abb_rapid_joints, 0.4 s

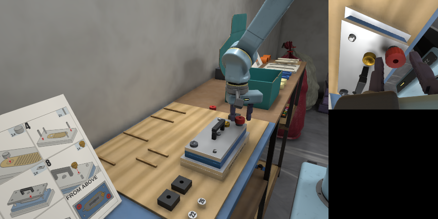R joints 32 17 19 133 -20 36 40, 395 -97 104, 0 0 -100, -82 -57 0, 41. Torso joints 517. Camera 194 570 432, 54 -74 -40, -82 -57 -5
MoveAbsJ [32.3,17.5,18.8,133.0,-19.6,36.1,40.3], vmax, fine, tool0;
g_MoveTo 41.3;
Set_torso [517.1];

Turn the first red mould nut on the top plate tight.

MoveAbsJ [41.5,17.2,30.3,135.5,-26.2,35.9,-2.2], vmax, fine, tool0;
